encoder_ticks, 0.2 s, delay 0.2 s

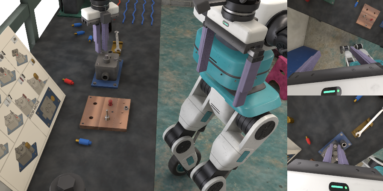R joints 93 54 -86 105 -87 95 -50, 450 -261 96, 0 0 -100, -98 -19 0, 19. L joints -24 125 53 103 127 -103 41, 370 310 305, 0 0 -100, 0 -100 0, 128. Torso joints 340. Base. Camera 802 740 727, -37 -68 -63, -90 44 6
3104,2666,1065,3247,1059,3130,1483,19,1770,3470,2656,3220,3495,876,2510,128,340,0,0,2048

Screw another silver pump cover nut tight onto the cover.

3092,2665,1076,3247,1052,3134,918,19,1769,3467,2654,3225,3492,879,2511,128,343,0,0,2048
